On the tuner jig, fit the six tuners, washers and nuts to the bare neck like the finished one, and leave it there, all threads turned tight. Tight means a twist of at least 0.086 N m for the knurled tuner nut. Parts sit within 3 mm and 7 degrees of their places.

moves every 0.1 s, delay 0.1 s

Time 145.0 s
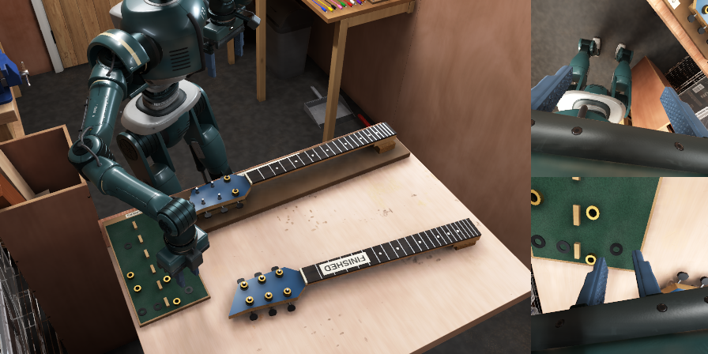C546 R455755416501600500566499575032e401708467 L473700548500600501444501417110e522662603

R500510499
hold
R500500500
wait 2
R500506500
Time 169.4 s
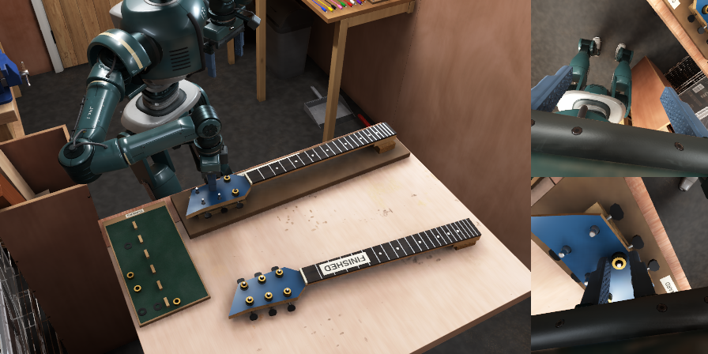C546 R465752487500600501477499597024e394711467 L473700548500600501444501417110e522662603

R500500500500439500500
R500500500500439500500
R500500500500439499500
R500500500500438499500
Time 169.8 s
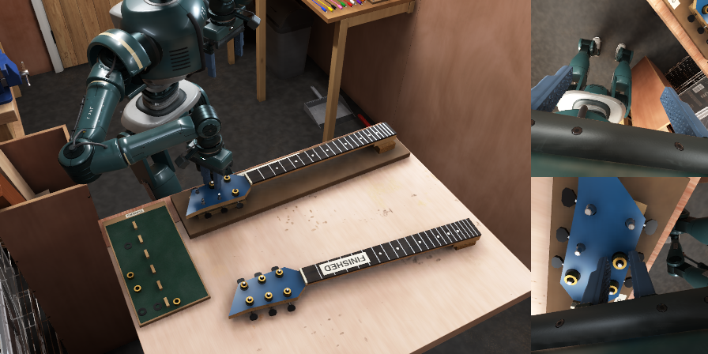C546 R465751487500600501410500544024e394711467 L473700548500600501444501417110e522662603

R500500500500438499500
R500500500499438500500
R500500500499438500500
R500500500500438500500
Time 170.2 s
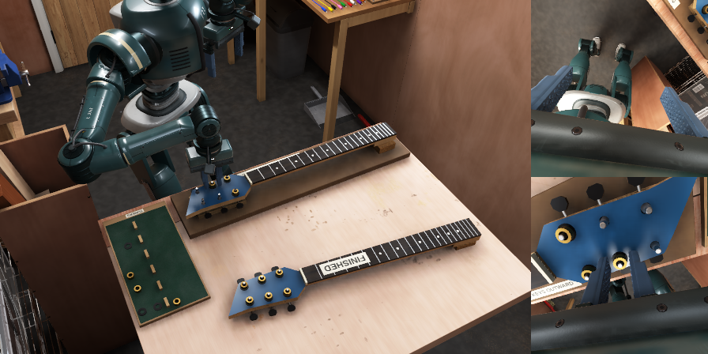C546 R465752487500600501410501457024e394711467 L473700548500600501444501417110e522662603

R500500500500438500500e498495499
R500500500500438500500
R500500500500446499485
R500500500500488500500
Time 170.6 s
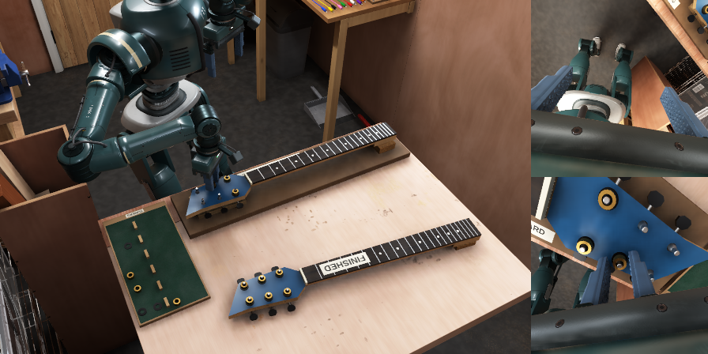C546 R465751487500600500476500403024e394709467 L473700548500600501444501417110e522662603

R500500500500533500500
R500500500500557501500
R500500500500561500500
R500500500500562500495
